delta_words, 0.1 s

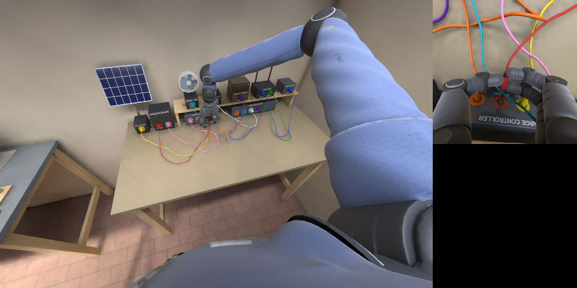R -51 655 738, -5 99 14, -93 1 -37, 4, tips 0 -14 159, 15 12 159, -15 13 161. Base. Head -15 49. Camera 1546, 0 76 65, 100 0 0

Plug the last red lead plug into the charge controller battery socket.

R away 1 tipaway 0 close 4t500514491i500491495m500487493 B500500500
